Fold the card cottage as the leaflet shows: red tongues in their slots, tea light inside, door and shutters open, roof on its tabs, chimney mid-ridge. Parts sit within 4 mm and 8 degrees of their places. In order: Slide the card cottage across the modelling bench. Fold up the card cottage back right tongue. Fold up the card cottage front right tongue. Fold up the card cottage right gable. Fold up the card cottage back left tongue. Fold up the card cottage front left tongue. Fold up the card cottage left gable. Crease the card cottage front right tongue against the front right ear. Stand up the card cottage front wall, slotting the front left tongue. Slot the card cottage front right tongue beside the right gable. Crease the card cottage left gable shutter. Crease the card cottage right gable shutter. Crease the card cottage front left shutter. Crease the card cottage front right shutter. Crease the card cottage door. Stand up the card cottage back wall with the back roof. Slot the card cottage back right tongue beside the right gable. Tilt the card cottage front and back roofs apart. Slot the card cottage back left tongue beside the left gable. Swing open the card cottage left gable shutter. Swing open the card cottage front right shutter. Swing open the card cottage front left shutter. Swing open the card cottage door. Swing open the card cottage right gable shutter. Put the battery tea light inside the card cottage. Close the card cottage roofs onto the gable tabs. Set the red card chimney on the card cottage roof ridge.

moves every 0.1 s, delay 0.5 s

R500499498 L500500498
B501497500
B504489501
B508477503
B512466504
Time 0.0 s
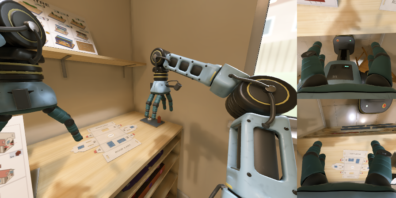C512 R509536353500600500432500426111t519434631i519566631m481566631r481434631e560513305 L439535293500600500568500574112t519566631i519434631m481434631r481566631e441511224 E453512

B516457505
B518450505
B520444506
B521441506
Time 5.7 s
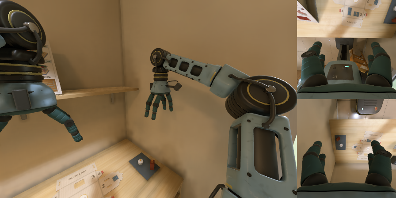C512 R509536353500600500432500426111t519434631i519566631m481566631r481434631e560513305 L439535293500600500568500574112t519566631i519434631m481434631r481566631e441511223 E453512

E626613
E611599
E580571
hold
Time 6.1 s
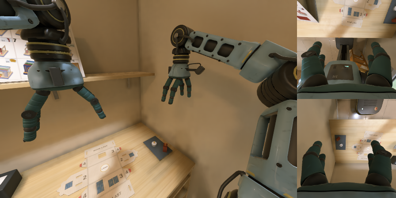C526 R542530346500600500416500446111t519434631i519566631m481566631r481434631e579507286 L459529307500600500585500553112t519566631i519434631m481434631r481566631e443506238 E468525

hold
hold
hold
hold
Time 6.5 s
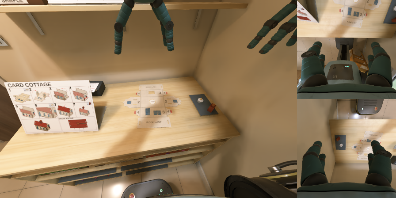C549 R590521318500600500401500489111t519434631i519566631m481566631r481434631e597498248 L498520319500600500599500511112t519566631i519434631m481434631r481566631e454496265 E494548

hold
hold
hold
hold
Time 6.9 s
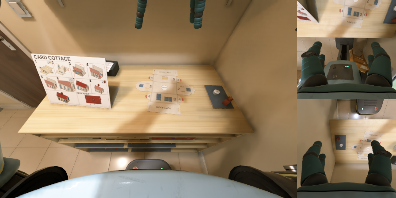C554 R599519308500600500400500500111t519434631i519566631m481566631r481434631e599496239 L508518320500600500600500500112t519566631i519434631m481434631r481566631e458494270 E500554

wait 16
R494510496500495500500 L491509499
R489522494500489500500 L483519499500500499500e468490500
R482537490500481500500 L472533499500500498500e448489502
R476548488500475500500 L464542498500500497500e438492504
R472556486500471500500 L459550498500500496500e433499506
R471561486500469500500 L457553498500500496500e434506507
R470563485500468501500 L456555498500500496500
R471563485500468501500 L455555498500501496500
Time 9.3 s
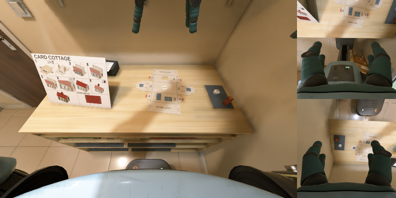C554 R598523308500600500400500493111t519434631i519566631m481566631r481434631e600497238 L505521320500600500600500501112t519566631i519434631m481434631r481566631e454493270 E500554

R471561485500469501500 L455556498500501497500e444520505
R473557486500471500500 L454556498500501497500
R476547488500475500500 L455556498500500497500
R481537490500481501500 L455556498500500496500e452529501
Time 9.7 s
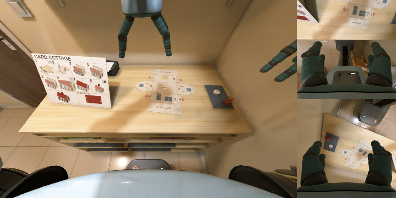C554 R589544303501600500409500458111t519434631i519566631m481566631r481434631e610508232 L491540320505600500600495501112t519566631i519434631m481434631r481566631e429492272 E500554

R488522493500488501500 L456557498e454533501
L458558498500500497500e455539502
R497503498 L464561498500500497500e460543503
L471563498500500497500e465546505
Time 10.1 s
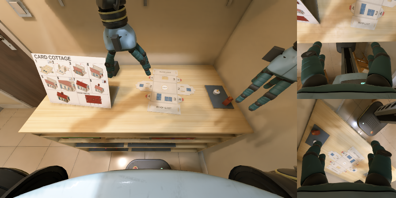C554 R580563299501600500428500430111t519434631i519566631m481566631r481434631e616517232 L477558320509600500600491500112t519566631i519434631m481434631r481566631e411499273 E500554

L480564499500500497500e475543508
L489562499500500497500e483540510
L495553499e490532510
L498541498501500498500e495524508
